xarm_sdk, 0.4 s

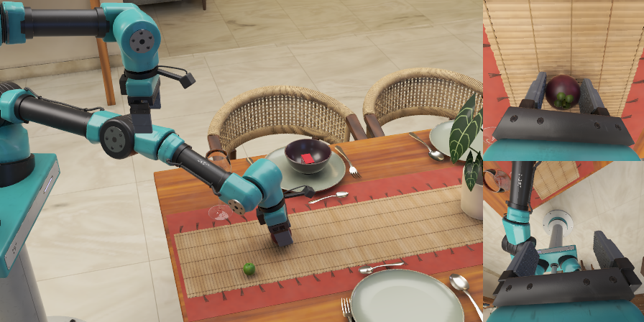R 569 -204 457, 0 0 -100, 0 -100 0, 94. L 867 -89 31, 30 3 -95, 9 -100 0, 55. Camera 875 -1411 1163, -7 82 -56, 100 6 -3
right.set_servo_cartesian([568.9, -204.2, 457.4, -180.0, 0.0, 0.0])
right.set_gripper_position(850)
left.set_servo_cartesian([866.7, -89.0, 30.6, -179.9, -17.4, 5.3])
left.set_gripper_position(500)

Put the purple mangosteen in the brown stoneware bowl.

right.set_servo_cartesian([575.2, -204.6, 447.4, -180.0, 0.0, 0.2])
left.set_servo_cartesian([867.1, -88.4, 42.1, -179.9, -17.6, 5.0])
left.set_gripper_position(476)
